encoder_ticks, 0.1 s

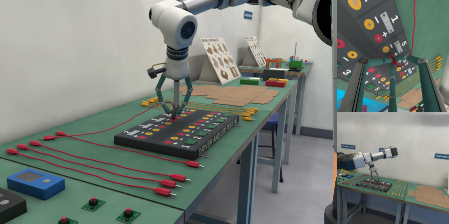R joints 124 49 -123 117 -100 85 -54, 506 -271 853, 21 -35 -91, 45 -80 41, 13, tips 0 -8 196, 14 7 199, -13 6 199. Torso joints 253. Base. Camera 96 605 1102, 43 -87 -25, -90 -44 1
3458,2600,653,3377,910,3018,1436,13,0,-8,196,14,7,199,-13,6,199,253,0,0,2048

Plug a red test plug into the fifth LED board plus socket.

3449,2677,674,3315,1007,2974,1294,15,0,-12,197,13,7,199,-13,7,199,253,0,0,2048
